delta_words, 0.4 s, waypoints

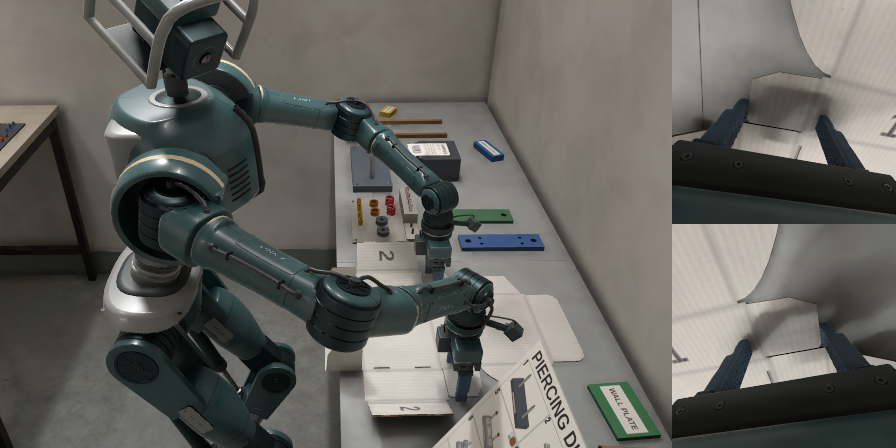R 222 875 828, 0 100 3, 2 3 -100, 81. L 215 875 1112, 1 100 -5, 3 -5 -100, 81. Base. Camera 889, 0 55 84, 100 0 0

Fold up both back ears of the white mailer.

R right 3 up 1 away 6 tipaway 1 close 1 L right 3 up 2 near 4 tipnear 1 close 1 B500500500
